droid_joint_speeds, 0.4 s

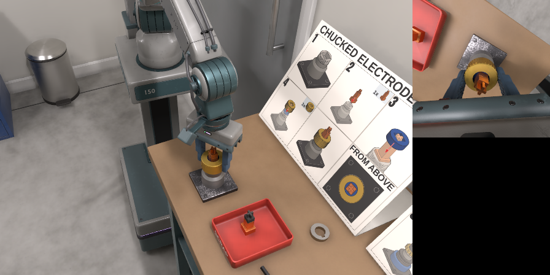R joints 14 34 20 94 -13 55 -120, 601 0 81, 0 0 -100, -77 -64 0, 53. Torso joints 529. Base. Camera 1122 -185 712, -67 22 -71, 31 95 -1

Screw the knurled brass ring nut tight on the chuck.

[-0.31, -0.04, -0.44, 0.00, 0.30, -0.03, 1.72, 0.67, 0.000, 0.000, 0.000, 0.000]
